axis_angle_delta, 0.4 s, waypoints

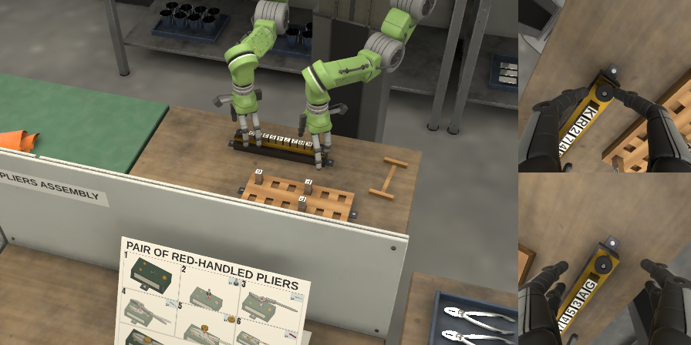R 444 -124 64, 0 1 -100, -70 -71 0, 104, tips 18 -60 146, 18 60 147, -18 72 147, -18 -71 147. L 425 96 62, 0 0 -100, 71 71 0, 33, tips 18 19 146, 18 -31 147, -18 -74 147, -18 74 147. Base. Camera 1672 605 1330, -61 -34 -71, -46 89 -3

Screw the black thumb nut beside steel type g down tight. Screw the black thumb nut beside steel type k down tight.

right position: 0.0 0.1 0.0; rotation: -0.10 0.03 -0.99 0.1; gripper: 10.5; thumb: 0.0 0.0 0.0; index: 0.0 0.0 0.0; middle: 0.0 -0.7 -0.1; ring: 0.0 0.7 -0.1
left position: 0.0 0.0 0.0; rotation: -0.74 0.67 0.06 0.2; gripper: 0.5; thumb: 0.1 -3.4 -1.6; index: 0.0 2.5 -0.7; middle: 0.0 0.1 0.0; ring: 0.0 0.0 0.0
base: 0.0 0.0 0.0
